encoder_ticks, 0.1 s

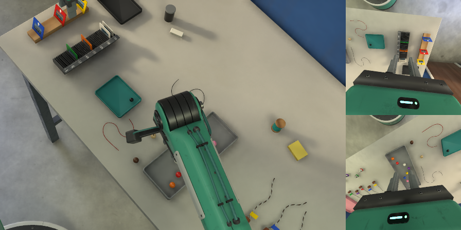R joints 102 8 -88 89 97 -94 85, 550 75 179, 7 -1 -100, 5 100 -1, 27. L joints -13 117 20 103 117 -89 27, 487 491 247, 0 0 -100, -12 99 0, 30. Torso joints 566. Camera 282 -144 1099, 31 28 -91, 85 -51 13
3206,2141,1051,3066,3157,977,3011,27,1902,3382,2273,3220,3378,1037,2357,30,566

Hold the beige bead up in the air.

3187,2094,1013,3061,3083,1015,3093,27,1894,3404,2267,3277,3392,1082,2506,30,566
